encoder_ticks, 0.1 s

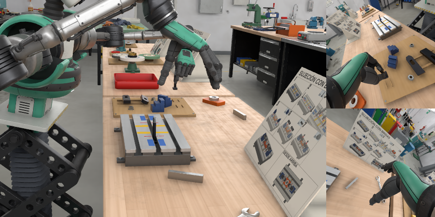R joints 116 90 -77 112 -93 83 -158, 467 -400 258, 0 1 -100, 100 0 0, 96, tips 15 -12 123, 21 106 124, 4 106 125, -13 107 122, -28 104 102. L joints 87 68 -71 72 122 -98 -70, 475 384 98, -24 -3 -97, -14 99 1, 0, tips 15 -38 124, 16 -57 125, 6 -44 64, -10 -41 56, -22 -41 51. Torso joints 201. Base. Camera 403 -1261 437, 1 96 -27, 100 0 4
3370,3067,1176,3318,995,2992,253,96,15,-12,123,21,106,124,4,106,125,-13,107,122,-28,104,102,3033,2823,1242,2869,3438,931,1254,0,15,-38,124,16,-57,125,6,-44,64,-10,-41,56,-22,-41,51,201,0,0,2048

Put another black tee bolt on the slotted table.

3372,3066,1178,3317,997,2995,253,96,15,-12,123,21,106,124,4,106,125,-13,107,122,-28,104,102,3057,2866,1215,3013,3470,988,1343,0,17,-49,121,18,-46,121,6,-45,63,-10,-43,56,-21,-41,51,200,0,0,2048
